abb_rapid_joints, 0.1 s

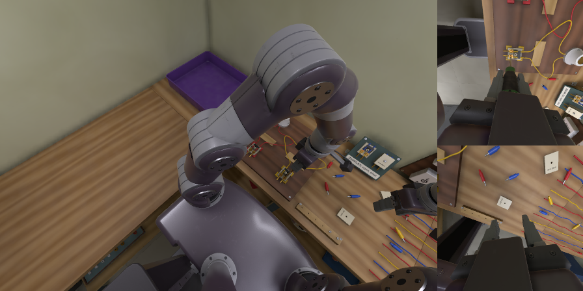R joints 9 20 8 111 0 40 -45, 422 -250 172, 1 0 -100, 59 -81 1, 52. L joints -30 16 13 115 0 36 112, 356 21 163, 0 0 -100, 99 -14 0, 30. Torso joints 699. Base. Camera -12 45 743, 34 34 -88, 71 -70 0
T_ROB_R: MoveAbsJ [9.4,20.4,8.2,110.9,-0.4,39.9,-45.0], vmax, fine, tool0;
T_ROB_R: g_MoveTo 51.5;
T_ROB_L: MoveAbsJ [-29.5,15.9,12.6,115.1,-0.2,36.1,111.7], vmax, fine, tool0;
T_ROB_L: g_MoveTo 30.1;
Set_torso [699.2];
Set_base [0.0,0.0,0.0];

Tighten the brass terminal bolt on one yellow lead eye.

T_ROB_R: MoveAbsJ [9.4,20.5,8.2,110.8,-0.4,40.0,-45.1], vmax, fine, tool0;
T_ROB_L: MoveAbsJ [-29.5,15.6,13.1,115.2,0.0,35.9,83.6], vmax, fine, tool0;
T_ROB_L: g_MoveTo 20.6;
